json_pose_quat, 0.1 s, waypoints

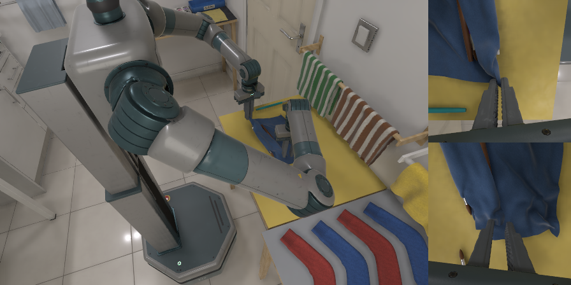R 541 -75 794, 0 0 -100, 96 -26 0, 20. L 465 179 818, -1 0 -100, -99 -13 1, 7. Base. Camera 132 -585 1641, 12 63 -77, 95 -30 -9
{"right": {"position": [0.541, -0.075, 0.794], "rotation": [0.002, 0.794, 0.607, -0.001], "gripper": 0.020}, "left": {"position": [0.465, 0.179, 0.818], "rotation": [0.001, 0.751, -0.660, -0.003], "gripper": 0.007}, "base": [0.000, 0.000, 0.000]}

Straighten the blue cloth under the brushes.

{"right": {"position": [0.541, -0.075, 0.790], "rotation": [0.002, 0.797, 0.605, 0.000]}, "left": {"rotation": [-0.002, 0.748, -0.664, -0.001], "gripper": 0.006}}
